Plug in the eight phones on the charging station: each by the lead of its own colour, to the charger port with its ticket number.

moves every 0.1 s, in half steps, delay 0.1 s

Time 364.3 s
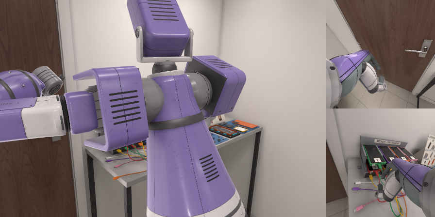C516 R454617518474597498494501600009t517530607i518565607m507544574r490540566e530611479 L390577446503594534600500491012t518472606i518434608m506456574r490460566e392544356

R496510480498464499500
R496510482498462499500
R498516482500462500500
R498522482500462500500
R496528482501464498500
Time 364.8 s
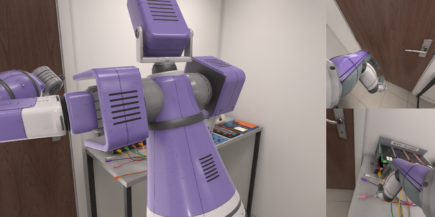C516 R453621513477597489459501591009t517530607i518565607m507544574r490540566e539610480 L390576446503594534600500491012t518472606i518434608m506456574r490460566e392543356

R493540483501464498500
R491554484500464500500
R491570489498468499500
R491576490500474500500
R493566491500482500500
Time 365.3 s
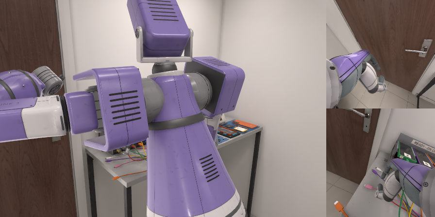C516 R451639508484597482432502573009t517530607i518565607m507544574r490540566e546610480 L390576446503594534600500491012t518472606i518434608m506456574r490460566e392543356

R494546494500488500500
R496524499
R500508500
hold
hold
R489510490499502502500
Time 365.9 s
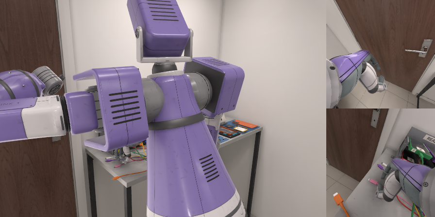C516 R450643508484597482429502571009t517530607i518565607m507544574r490540566e547610480 L390576446503594534600500491012t518472606i518434608m506456574r490460566e392543356

R479520482
R481524483500502500500
R490522492
R497516497
hold
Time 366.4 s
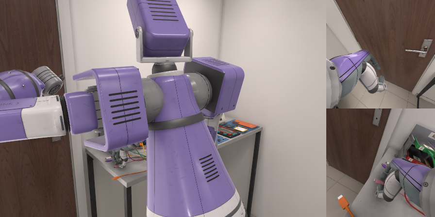C516 R446648505484597482430502572009t517530606i518565607m507544574r490540566e544612477 L390576446503594534600500491012t518472606i518434608m506456574r490460566e392543356

hold
Rt500499500
Rt500502500i500498500
Rt500504501i500496501
R503502499
Rt500503500i501496500
R502504501t500502500i501495500
